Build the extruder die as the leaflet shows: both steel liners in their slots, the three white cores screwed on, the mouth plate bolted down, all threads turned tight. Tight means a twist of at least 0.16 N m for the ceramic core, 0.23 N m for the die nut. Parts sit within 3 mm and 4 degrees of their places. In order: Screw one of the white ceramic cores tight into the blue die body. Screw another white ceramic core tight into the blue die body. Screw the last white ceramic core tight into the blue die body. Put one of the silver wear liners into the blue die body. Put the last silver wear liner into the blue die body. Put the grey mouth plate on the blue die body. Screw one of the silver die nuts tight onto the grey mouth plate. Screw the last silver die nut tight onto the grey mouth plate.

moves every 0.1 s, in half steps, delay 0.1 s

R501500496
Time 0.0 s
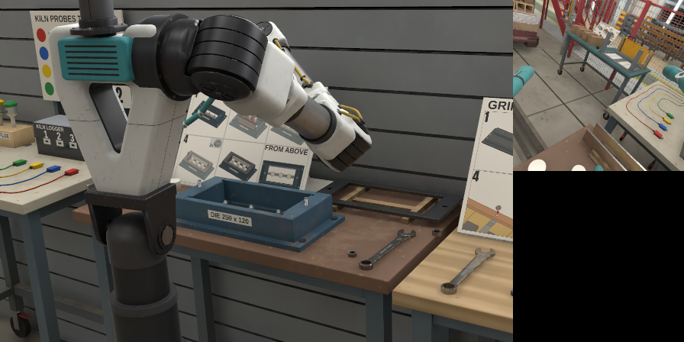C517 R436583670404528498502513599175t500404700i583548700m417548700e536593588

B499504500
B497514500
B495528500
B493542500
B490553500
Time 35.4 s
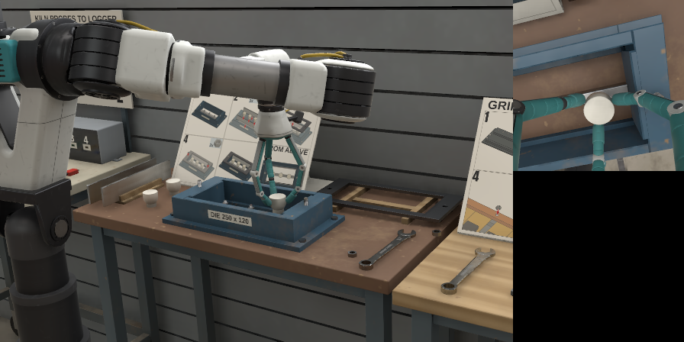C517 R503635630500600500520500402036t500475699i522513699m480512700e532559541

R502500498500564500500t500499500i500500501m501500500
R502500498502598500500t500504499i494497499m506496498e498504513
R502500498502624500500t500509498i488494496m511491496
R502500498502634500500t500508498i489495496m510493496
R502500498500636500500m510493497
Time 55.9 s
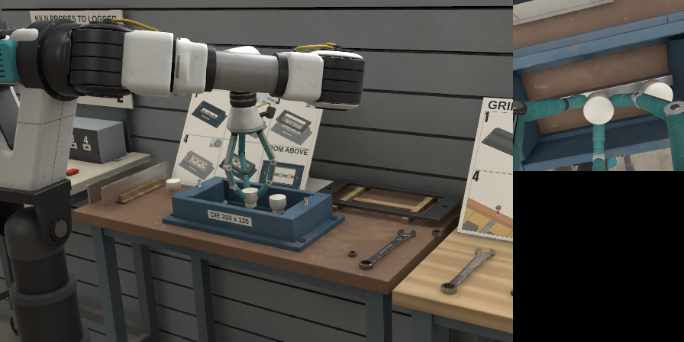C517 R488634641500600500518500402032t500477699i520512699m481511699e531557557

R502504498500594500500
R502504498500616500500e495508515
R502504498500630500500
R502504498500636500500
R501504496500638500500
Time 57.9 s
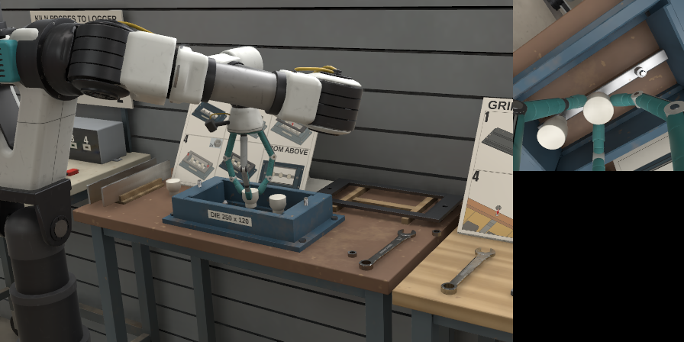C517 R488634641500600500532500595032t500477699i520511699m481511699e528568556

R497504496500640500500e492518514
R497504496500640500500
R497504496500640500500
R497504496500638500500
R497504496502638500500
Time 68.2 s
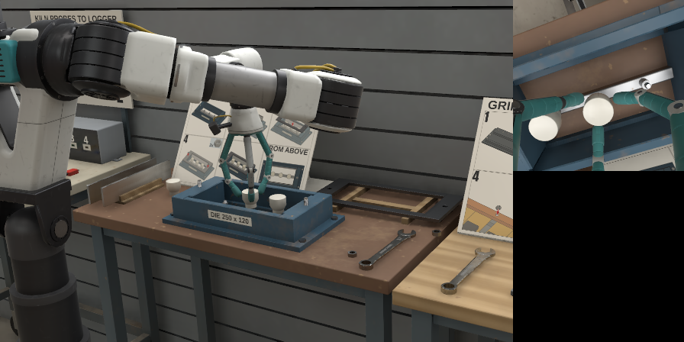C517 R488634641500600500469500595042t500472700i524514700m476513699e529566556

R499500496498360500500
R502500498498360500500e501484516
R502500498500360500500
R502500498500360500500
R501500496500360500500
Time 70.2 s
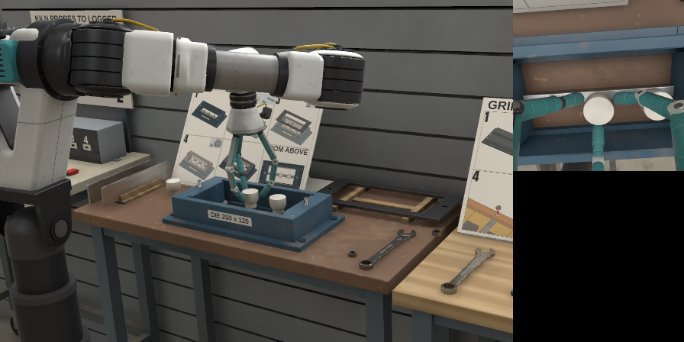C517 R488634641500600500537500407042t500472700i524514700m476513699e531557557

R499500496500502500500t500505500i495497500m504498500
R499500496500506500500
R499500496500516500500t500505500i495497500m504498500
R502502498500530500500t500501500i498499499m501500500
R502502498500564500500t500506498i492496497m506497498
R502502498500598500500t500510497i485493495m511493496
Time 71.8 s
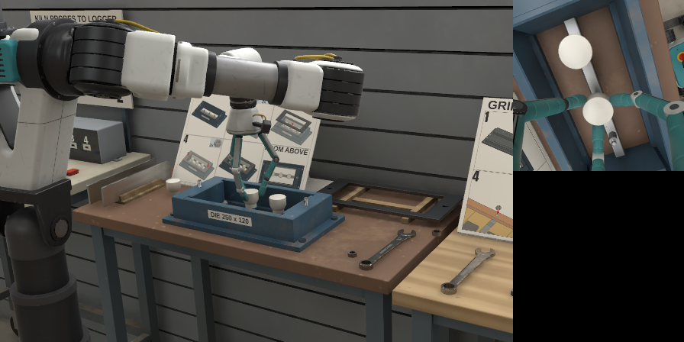C517 R488634641500600500400500510033t500477699i520511699m480511699e530562557

R501500496502638500500
R499500496502638500500
R499500496500638500500e494514511
R500500498500638500500
R502500498500638500500t500509498i489494497m512493497
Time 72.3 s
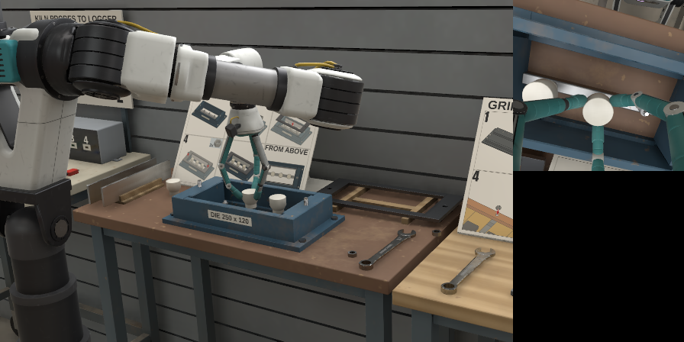C517 R488634641500600500452500588033t500477699i519512699m480511699e529565556

R501500496500640500500t500508498i490494497m511494497
R501500496500640500500
R499500496500638500500m511493497e492516514
R499500496500638500500
R499500496500638500500
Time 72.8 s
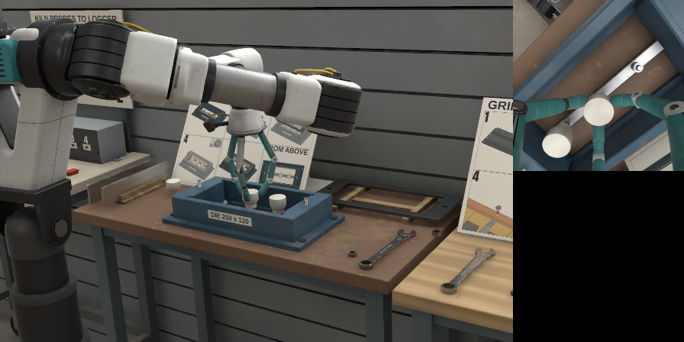C517 R488634641500600500546500589033t500478699i520512699m480512699e528568556

R499500496502638500500t500509498i487493496m512491496
R500500498500638500500t500510497i486492495m514490495
R499500496500638500500t500511497i484491495m515489495e491518514
R500500498500638500500
R499500496500638500500
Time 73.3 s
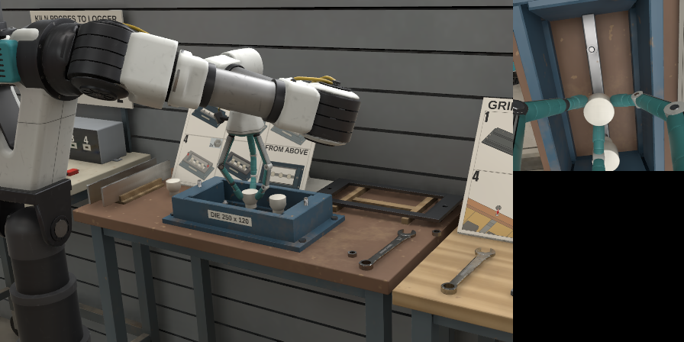C517 R488635641500600500599500512032t500478699i520512699m480512699e527572556

R499500496500632500500
R501500496500596500500
hold
hold
hold
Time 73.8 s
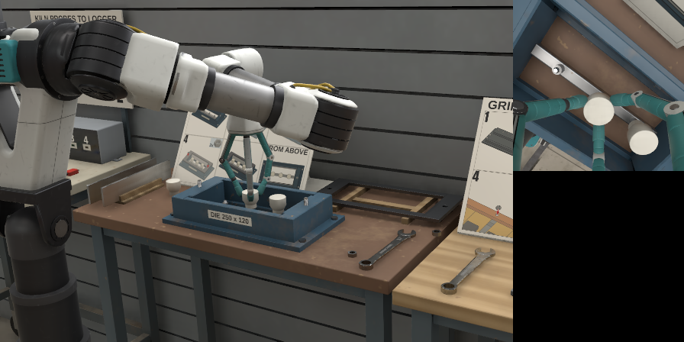C517 R488635641500600500588500453032t500478699i520511699m481511699e526575556

hold
Rt500507498i488494496m509492496
Rt500504499i494497498m505496498
R499500496500496500500t500501500i499500500m501500500
R500500498500470500500t500499500i501500500m499500500
R500500498500428500500t500499500i501501500m499501500
R502500498500392500500t500498500i501500500m498501500e505482513
R502500498500370500500t500497500i502501500m498502500
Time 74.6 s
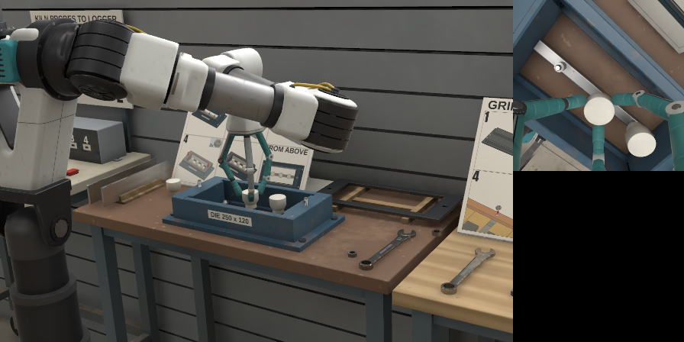C517 R488635641500600499596500473036t500476699i522513700m479512699e526574556

R502500498500362502500t500498500
R501500496500360502500t500499500m498501500
R501500496500360502500t500499500
R501500496500360500500
R502500498500360500500e503482514
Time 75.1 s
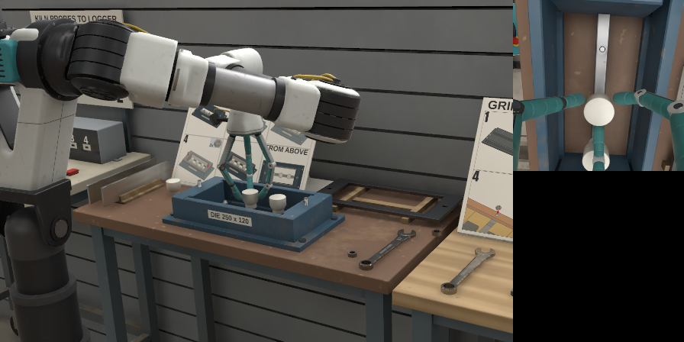C517 R488635641500600500577500564042t500473699i524514700m476514699e528570556

R502500498500360500500
R502500498500360500500
R502500498500360500500
R502500498500360500500
R500500498500360500500
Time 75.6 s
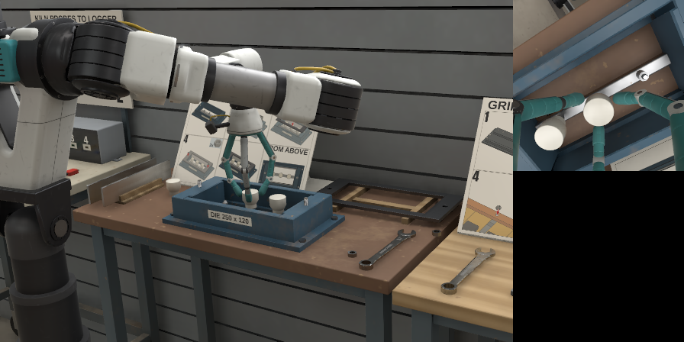C517 R488635641501600500488500599042t500473699i524514700m476514699e529566556

R500500498500360502500e503482514
R499500496500360500500
R501500496498360500500
R501500496500360500500
R502500498500360500500
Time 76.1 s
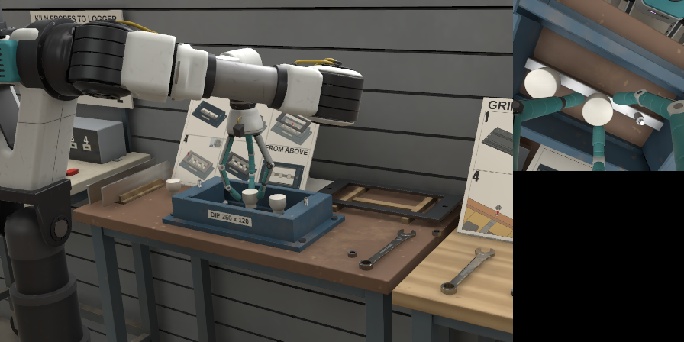C517 R488635641500600500411500545042t500473699i524514700m476514699e529563557

R502500498500360500500
R502500498500360500500
R502500498500360500500e501486514
R502500498500360500500
R502500498500360500500
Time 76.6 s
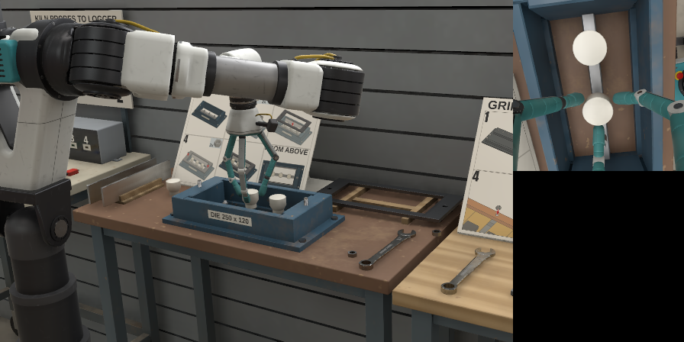C517 R488635641500600500413500450042t500473699i524514700m476514699e530560557

R499500496500360500500
R499500496500360500500
R499500496500360500500e499486516
R501500496500360500500
R502500498500384500500
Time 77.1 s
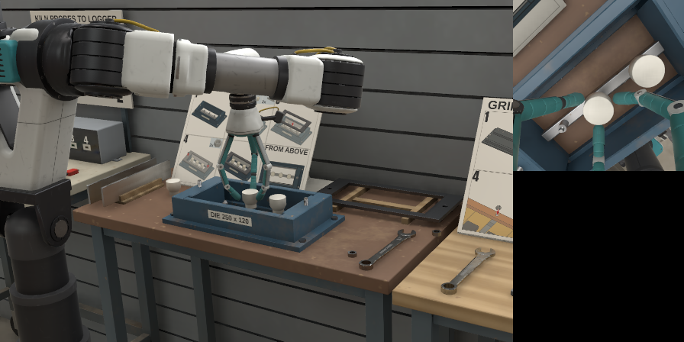C517 R488635641500600500494500400042t500473699i524514700m476514699e531557557

R502500498500426500500
hold
R502500498500488500500
hold
hold
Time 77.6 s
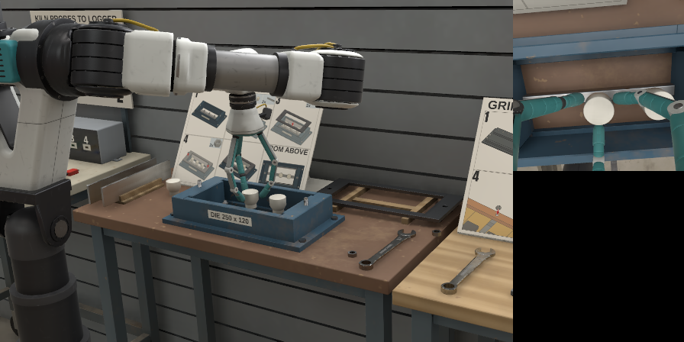C517 R488635641501600500536500407042t500473699i524514700m476514699e531557558

hold
R502500498500502502500t500502500i497498499m502499500
R502500498500506502500t500504500i495497499m504497500
R502500498500516500500i496497500
R499500496500530500500t500504500i496498500m504498500
R499500496500564500500t500501500i499500500m501499500
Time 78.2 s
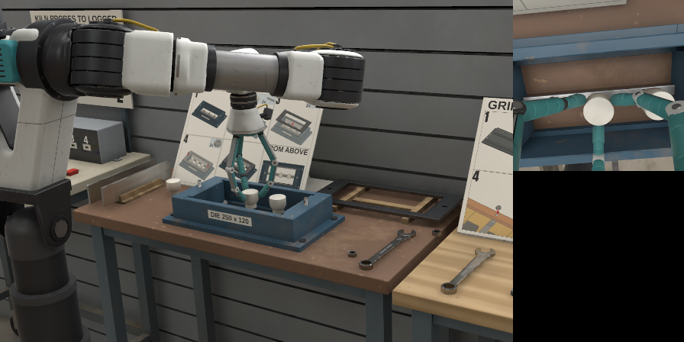C517 R488635641500600500532500405035t500476699i521512700m479512699e531557558

R499500496500598500500t500505499i492497498m507495498
R501500496500624500500t500510497i486493495m512492496
R501500496500634500500t500512496i483492494m514491495e496508511
R502500498502636500500
R499500496502638500500
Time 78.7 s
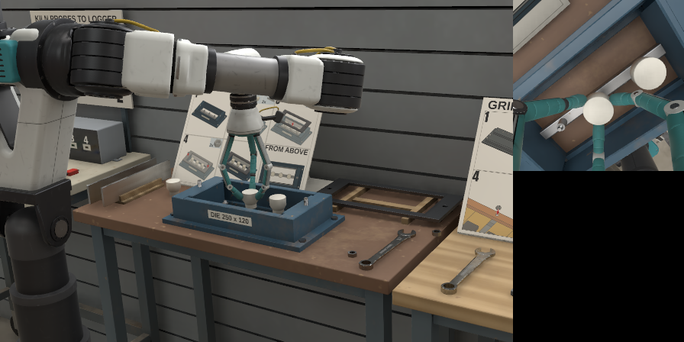C517 R488635641500600500461500408032t500477699i520510699m481511699e530559557

R499500496500638500500
R499500496500638500500i484493495
R500500498500638500500
R499500496500638500500t500507498i489497497m509494497
R499500496500638500500e494512513
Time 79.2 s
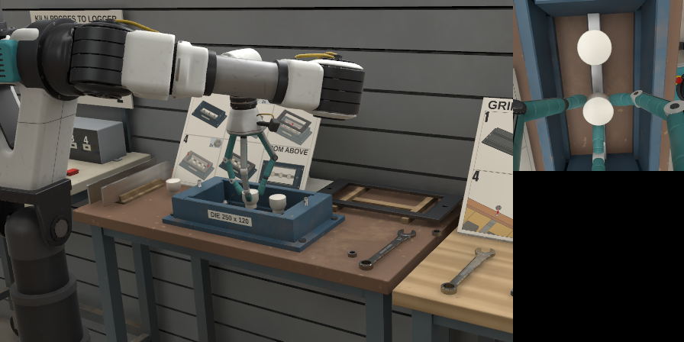C517 R488635641500600500402500481032t500477699i520510699m481511699e530562557

R501500496500638500500t500509498i487496497m510493497
R501500496500638500500i489496497m510494497
R502500498500638500500t500508498i490496497m510495497
R500500498500638500500
R500500498500638500500
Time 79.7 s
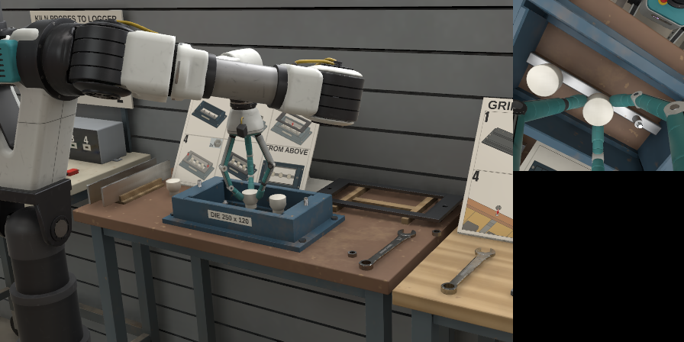C517 R488635641500600500429500570033t500477699i519511699m480511699e529565556

R499500496500640500500i490495497e492514514
R499500496500640500500
R499500496500638500500
R501500496500638500500m512493496
R501500496500638500500t500509498i488494496m513492495
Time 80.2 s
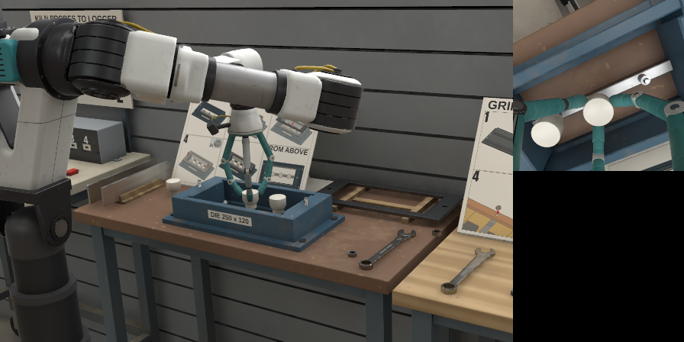C517 R488635641500600500519500598033t500477699i519511699m480512699e528568556

R499500496500638500500t500510498i486492496m515491495
R500500498502638500500t500510497i484492495m515490495e492518512
R500500498502638500500t500508498i487493496m512491496
R500500498500638500500t500509497i485492495m514490495
R500500498500638500500t500506499i489495497m510493497
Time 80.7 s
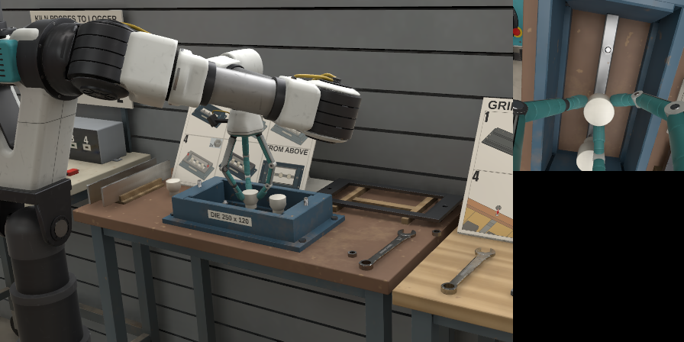C517 R488635641500600500592500540032t500478699i520511699m481512699e527571556

R502500498500638500500
R501500496500632500500i488494496m511492496e490518512
R501500496500596500500t500508498i486493496m512491496
Rt500506498i488495497m510493497
Rm509493497
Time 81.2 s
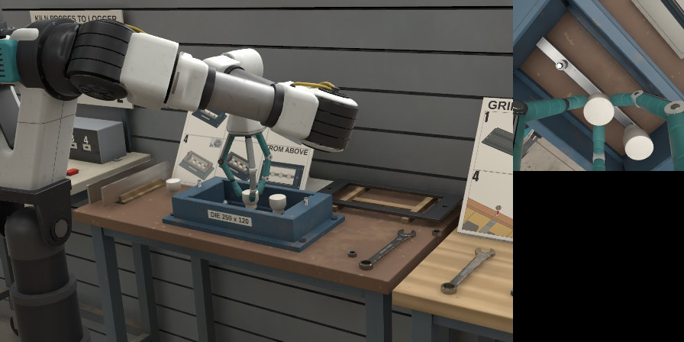C517 R488635641500600500590500456032t500477699i520511699m481512699e526574556

hold
hold
hold
R499500496500498500500t500503499i494498498m505497498
R499500496500486500500t500500501i499500500m500500501
R499500496500450500500t500499500i501500500m499500500
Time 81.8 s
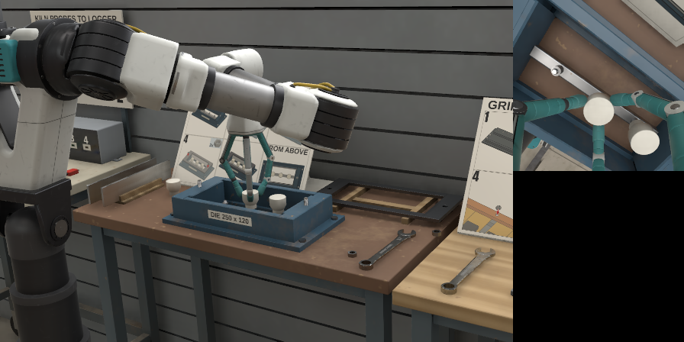C517 R488635641500600500588500453034t500477699i521512699m480512699e526574556

R500500498500410500500t500498500i501500500m499501500
R502500498500380500500t500498500i502500500m498501500
R502500498500368500500t500498500
R502500498500364500500m499501500e505480513
R501500496500362502500i501501500m499501500
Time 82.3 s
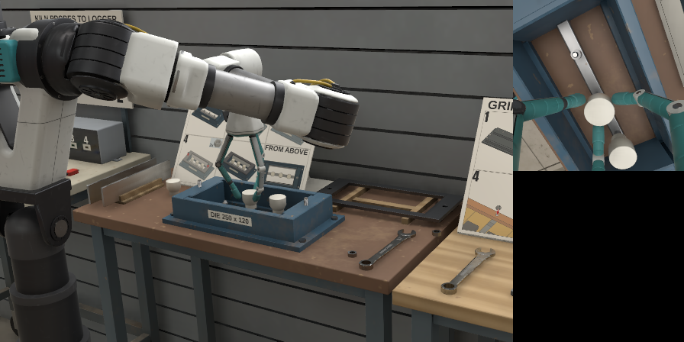C517 R488635641501600500598499519039t500474699i523513700m478513699e527572556

R502498498500362502500t500499500
R501500496500362502500m499501500
R502500498500362500500t500499500
R502500498500362500500m499500500
R502500498500362500500e503482516
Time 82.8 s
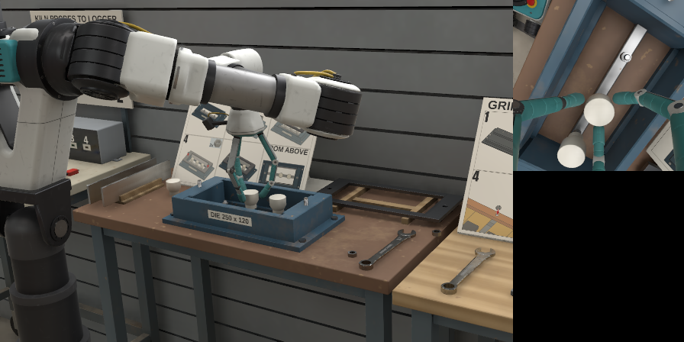C517 R488635641500600500539500592042t500473699i524514700m477514700e528568556

R502500498500362500500
R501500496500362500500
R502500498500362500500
R501500496500360500500
R502500498500360500500
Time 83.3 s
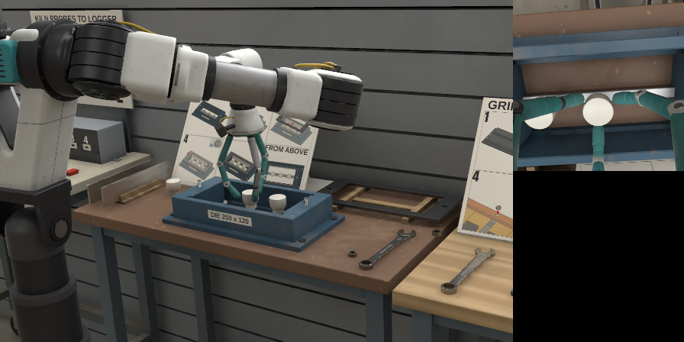C517 R488635641500600500446500584042t500473699i524514700m476514700e529565556

R502500498500362500500
R500500498500362500500e500484518
R500500498500362500500
R502500498500362500500
R501500496500362500500
